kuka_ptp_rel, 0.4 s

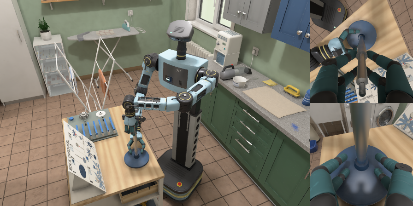R joints 7 18 -38 88 33 -23 74, 516 -11 45, 64 58 -49, 67 -74 0, 55, tips 19 -36 131, 19 36 131, -19 36 131, -19 -34 131. L joints 83 2 -83 59 81 -92 -100, 538 -16 233, 0 0 -100, 91 42 0, 15, tips 19 16 130, 19 -15 131, -19 -4 130, -19 5 130. Torso joints 852. Base. Camera 1239 735 1155, -64 -52 -57, -63 78 -1

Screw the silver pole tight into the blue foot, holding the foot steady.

R: GRIP(56.0)
R: SET_ring({ring_x 0.0, ring_y -1.4, ring_z 0.6})
L: PTP_REL {A1 -0.42, A2 3.22, A3 -0.18, A4 6.93, A5 0.16, A6 -0.31, A7 -44.21}
L: GRIP(0.6)
L: SET_thumb({thumb_x 0.2, thumb_y 4.3, thumb_z 2.6})
L: SET_index({index_x 0.0, index_y -6.0, index_z 4.9})
L: SET_middle({middle_x 0.0, middle_y -5.8, middle_z 5.4})
L: SET_ring({ring_x 0.0, ring_y 5.4, ring_z 5.1})
